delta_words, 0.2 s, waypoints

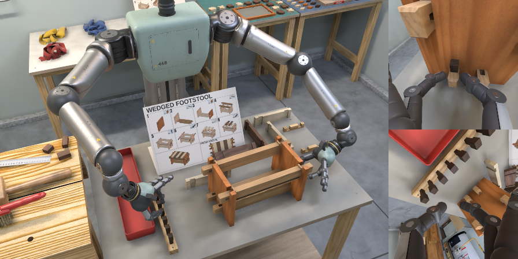R -148 984 750, 46 84 28, 23 -42 88, 22, tips 0 -21 145, 23 99 132, 0 19 146, -23 103 129. L 407 1073 973, -80 38 -46, -47 8 88, 23, tips 0 21 145, 23 -102 129, 0 -20 146, -23 -102 129. Base. Camera 1995, -2 65 76, 100 3 0

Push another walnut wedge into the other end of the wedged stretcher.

R down 8 near 9 tipaway 8 cw 15 tipleft 1 open 1t500500500i500505495m500500500r500500500 L right 0 close 1t500500499i500500500m500499500r500500500 B500500500
